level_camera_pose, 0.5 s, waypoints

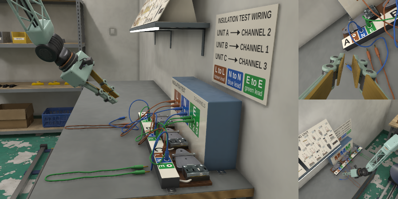R -162 274 1147, 64 66 39, -17 61 -77, 21. Base. Camera 404, 0 24 97, 100 -1 0
R459568537564566539483561423021 B500500500

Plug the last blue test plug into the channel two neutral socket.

R454578543561561551557511418021
